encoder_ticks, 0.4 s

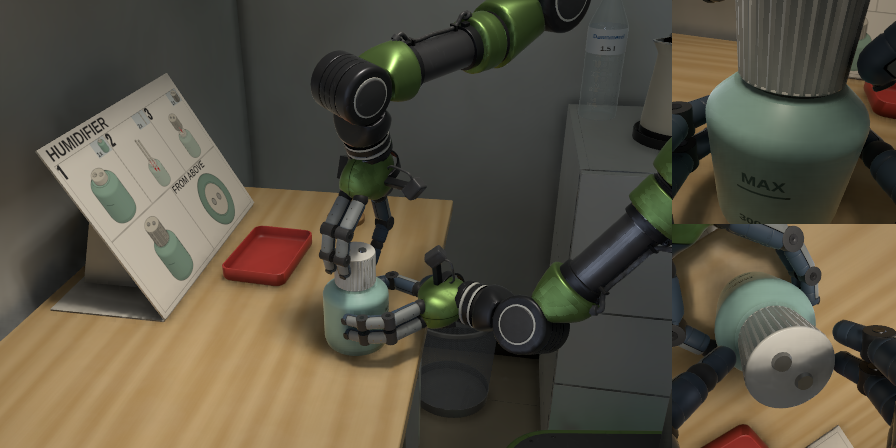R joints -39 28 56 -7 -106 -18, 507 122 128, 16 24 -96, 53 80 29, 64, tips 0 -41 145, 12 40 147, -12 40 147. L joints -5 -2 41 134 -56 -59, 508 124 55, 99 -4 -11, -4 -100 0, 82, tips 0 51 145, 12 -48 146, -12 -49 146. Torso joints 753. Base. Camera 475 941 589, 6 -89 -44, -100 -5 -4
1604,2370,2687,1965,839,1841,64,0,-41,145,12,40,147,-12,40,147,1988,2024,2512,3569,1411,1374,82,0,51,145,12,-48,146,-12,-49,146,753,0,0,2048

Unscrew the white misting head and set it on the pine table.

1609,2374,2681,2226,891,2529,65,0,-42,145,12,41,147,-12,40,147,1988,2024,2512,3569,1411,1374,67,0,24,142,12,-27,144,-12,-26,144,753,0,0,2048
